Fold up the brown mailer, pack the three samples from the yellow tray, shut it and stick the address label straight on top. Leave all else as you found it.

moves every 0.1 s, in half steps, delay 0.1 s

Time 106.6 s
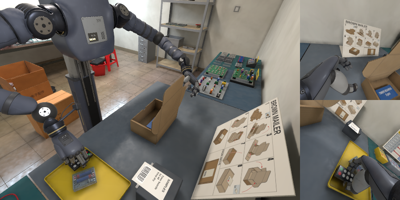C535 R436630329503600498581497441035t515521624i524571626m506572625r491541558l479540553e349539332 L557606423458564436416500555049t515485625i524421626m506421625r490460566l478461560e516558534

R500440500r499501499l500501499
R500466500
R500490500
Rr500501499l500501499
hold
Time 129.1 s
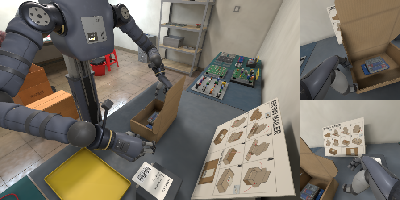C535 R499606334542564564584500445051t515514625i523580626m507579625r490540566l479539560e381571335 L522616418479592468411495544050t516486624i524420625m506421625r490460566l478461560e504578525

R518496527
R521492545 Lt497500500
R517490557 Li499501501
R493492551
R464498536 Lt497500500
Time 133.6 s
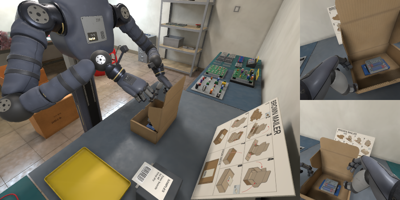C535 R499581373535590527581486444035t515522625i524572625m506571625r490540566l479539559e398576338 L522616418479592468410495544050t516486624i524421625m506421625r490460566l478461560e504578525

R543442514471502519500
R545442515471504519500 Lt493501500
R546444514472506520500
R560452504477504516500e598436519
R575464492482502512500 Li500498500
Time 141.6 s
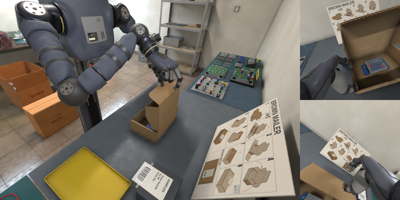C535 R522569375514599491583484447046t515517624i523577625m506578625r490540566l479539559e439565349 L522616418478592468411494544050t515486624i524421625m506421625r490460566l478461560e504578525

R517510489511500517500e516478498
R509506494e507488497 Lt498500500
R505502496502500501500
hold
R503502499 Li499502500
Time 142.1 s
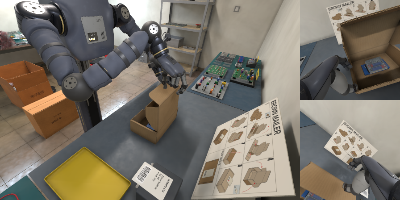C535 R525571373500600500584500446046t515517624i523577625m506578625r490540566l479539559e443561349 L522616418478592468411495544050t515486624i523420625m506421625r490460566l478461560e504578525

hold
hold
R503502499
R506504499
hold
R503502499
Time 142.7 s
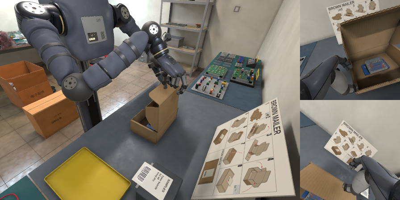C535 R525571373500600500584500446046t515517624i523577625m506578625r490540566l479539559e443561349 L522616418479592468411495544050t515486624i524420625m506421625r490460566l478461560e504578525

Lt499499500
hold
R496508502501500503500 Li499502501
R483520511503500507500
R475530517504500508500
R471534519506500509500 Li499502500
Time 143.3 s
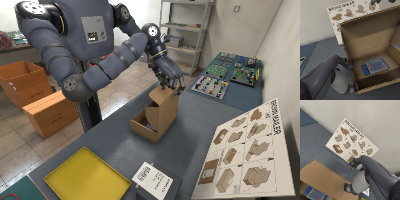C535 R523574375498600501584503446046t515517624i523577625m506578625r490540566l479539559e443562349 L522616418479592468411495544050t515486624i524421626m506421625r490460566l478461560e504578525

R472536517506500509500
R475540517504500508500
R477544516501500503500
R478548515498500496500
R475552517493500488500 Lt498498501
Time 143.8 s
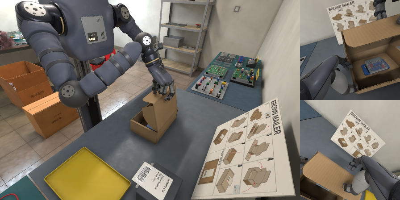C535 R514584380493600504584508446046t515516624i523577625m506578625r490540566l479539559e438569351 L522616418479592468411495544050t515486624i524421626m506421625r490460566l478461560e504578525

R470552521487500480500 Li498502500
R467552521483500475500e444534494
R468550520482500473500e444530494 Lt497499500i498502499
R471550519481500471500e443530499
R473550518481500471500
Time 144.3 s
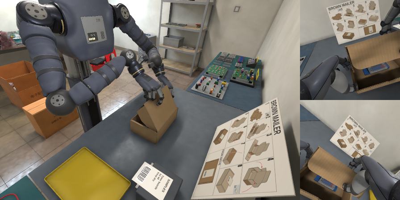C535 R506597385514599491583483447047t515516624i524577625m506578625r490540566l479539559e424578350 L522616418478592468411494544049t515485625i524421625m506421625r490460566l478461560e504578525

R476552515481500471500 L500510507
R481554511481500471500 L501492517
R482550512483500475500r500500502 L505476522502504497500t497501499i499503500
R482542512489500481500t500505500m500499500r500500501 L513466516499518490500t501501500i501500501
R480534513497500493500t501509500i500496500m500497500r500501499l500501499 L517472507499530487500t502501500
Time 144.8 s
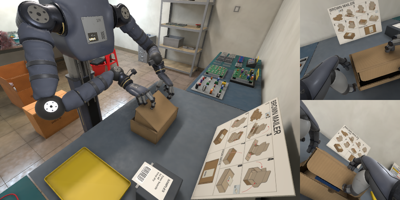C535 R500609389539589475575454452050t515513624i524578625m506579625r490540566l479539559e411586352 L522612421479593470412495547048t513484624i522423625m506421625r490460566l478461560e505576528

R478524515508500513500t501510499m500495499r500500497l500501498e494502501 L520484499499534487500t502501500i501498500
R480516513517500525500t500507499m500494499r500500497l500500497 L522492495500536486500
R486512510519500529500t500505499i500496499m500495499r500500497l500500498 L519494496500534486500
R490518508519498529500t499494500i500502500m500501500r500500502l500500502 L518494495500534486500
R492524504517498528500r500500502l500500502 L519496496500534486500
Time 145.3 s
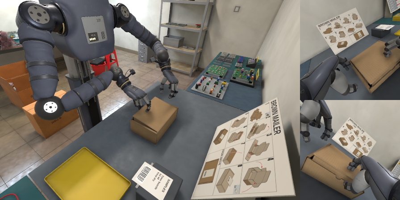C535 R495614393524596485581472448037t515523624i524574625m506576625r490540562l479539556e409587353 L528609421483596476432506573050t515486624i524420625m506421625r490460566l478461560e511568531

R496522502513500520500t500494501m500501501 L519496496500534486500
R500512500r500500502l500500501 L519496496498534484500
R500504500502500504500 L519496496500534486500
L519496496500534486500
L519496493500534486500
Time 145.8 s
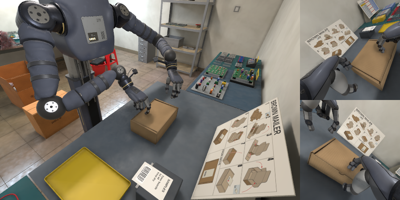C535 R494617393512599492583486447047t515516625i524577625m506579625r490540566l478539559e410587354 L533608420490598481461514591050t515486624i524420625m506421625r490460566l478461560e515561531

R500506500500500500500m500498500 L519496493500534486500
L519496496500536486500
L519496496500536486500
L518496495499532487500
Rm500498501 L512498496499524490500
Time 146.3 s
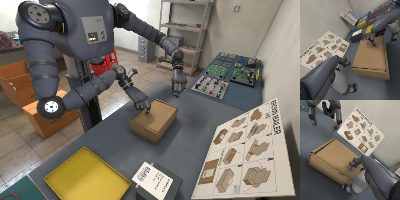C535 R494617393512599492583485447047t515516625i524577625m506578625r490540566l478539559e410587354 L539606419497598483494517598050t515486624i524420625m506421625r490460566l478461560e520557528

L508498498500516493500
hold
Rm500497500
hold
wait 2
R497486501500500500500t500504500i500497500m500495500 Lt500496500i500503500m500503500
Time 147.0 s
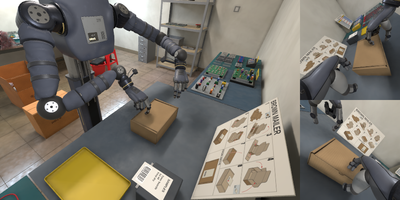C535 R494617393512599492583485447047t515516625i524577625m506578625r490540566l478539559e410587354 L540606419499598483505517598050t515486624i524420625m506421625r490460566l478461560e521557526

R496468495498500496500t500507500i500493500m500492500e505490489 Lt500495500i500505500m500505500
R494456465495500489500t500510499i500495500m500497499r500500499e489480469 Lt500495500m500505500
R489460433492500487500t501522495i499490498m500491497r500500497l501500498e464472452 Lt500496500i500505500m500505500
R487474410491500485500t500504500i500496500m500496500r499500500l501500500e442464443 Lt500496500i500504500m500505500
R488488399489500483500t500503500i500497500m500497500e429458441 Lt500496500i500504500m500505500
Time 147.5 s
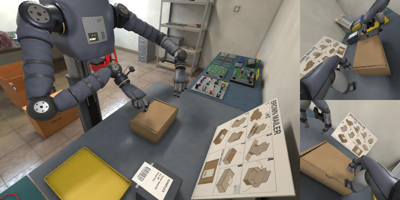C535 R492609383519597487582477448020t516533622i523568624m506568624r490540564l479539558e407583348 L541606419499598483505518598038t515480624i523427625m506427625r490460566l478461560e521557526

R487494396489500483500t501512496i499492498m500493498r500501499l500500499e424454448 Lt500496500i500504500m500505500
R487494396489500483500t500499500i500499500m500499500r500500501l500500501e424450455 Lt500496500i500504500m500505500
R487494396491500485500t499492502i501502501m500502502e427448462 Lt500496500i500504500m500505500
R486496395491500485500t499488503e432450469 Lt500496500i500504500m500505500
R487496393489500483500m500502501e437452475 Lt500495500i500504500m500505500
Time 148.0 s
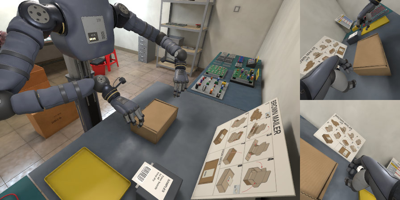C535 R489607354534592478577460451021t515530624i524566625m506566625r490540566l479539560e387570334 L541606419499598483505517598025t515474624i523433625m506435625r490460566l478461560e521557526

R488496394489500483500i500501500e446456481 Lt500495500i500504500m500505500
R487494396489500483500e451460487 Lt500495500i500504500m500505500
R487494400489500483500e459466492 Lt500495500i500505500m500505500
R490496417492502487500 Lt500495500i500505500
R493498442494500491500 Lt500495500i500505500
